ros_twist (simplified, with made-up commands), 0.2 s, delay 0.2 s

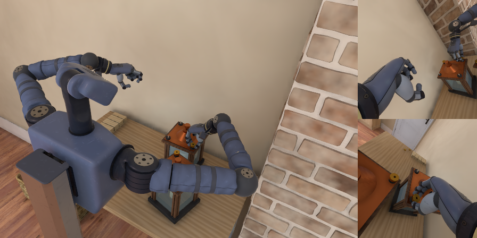R 491 -208 1074, 1 4 -100, 18 98 4, 17, tips 14 31 124, 24 64 125, 6 63 125, -10 40 63, -21 39 57. L 479 115 1282, 33 -34 -88, -62 63 -47, 18, tips 17 -24 106, 17 -70 108, 6 -44 74, -10 -40 66, -21 -39 60. Base. Camera -450 -606 1994, 71 36 -61, 51 -86 7

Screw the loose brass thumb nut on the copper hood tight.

right_twist: {linear: {x: -0.008, y: 0.003, z: -0.004}, angular: {x: -0.01, y: 0.02, z: -1.46}}
right_gripper: {position: 0.002}
right_thumb: {thumb_x: -0.001, thumb_y: -0.017, thumb_z: 0.011}
right_index: {index_x: 0.004, index_y: 0.012, index_z: 0.009}
right_middle: {middle_x: 0.001, middle_y: 0.005, middle_z: 0.006}
right_ring: {ring_x: 0.000, ring_y: 0.000, ring_z: -0.012}
right_little: {little_x: 0.000, little_y: 0.003, little_z: -0.007}
left_twist: {linear: {x: 0.000, y: 0.000, z: 0.000}, angular: {x: 0.00, y: 0.00, z: 0.00}}
left_gripper: {position: 0.018}
left_thumb: {thumb_x: 0.000, thumb_y: 0.000, thumb_z: 0.000}
left_index: {index_x: 0.000, index_y: 0.000, index_z: 0.000}
left_middle: {middle_x: 0.000, middle_y: 0.000, middle_z: 0.000}
left_ring: {ring_x: 0.000, ring_y: 0.000, ring_z: 0.000}
left_little: {little_x: 0.000, little_y: 0.000, little_z: 0.000}
cmd_vel: {linear: {x: 0.000, y: 0.000}, angular: {z: 0.00}}
